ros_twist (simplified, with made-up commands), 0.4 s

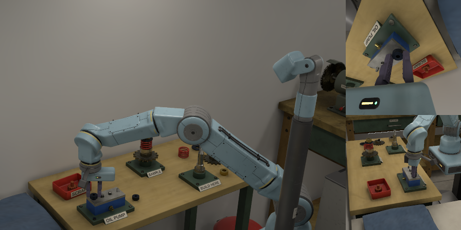R 496 476 86, 0 1 -100, 52 85 1, 23. Base. Camera -824 1228 1029, 71 -58 -40, -61 -79 6

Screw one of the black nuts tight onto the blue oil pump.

twist: {linear: {x: 0.012, y: -0.020, z: 0.000}, angular: {x: 0.01, y: 0.03, z: -2.12}}
gripper: {position: 0.000}
cmd_vel: {linear: {x: 0.000, y: 0.000}, angular: {z: 0.000}}
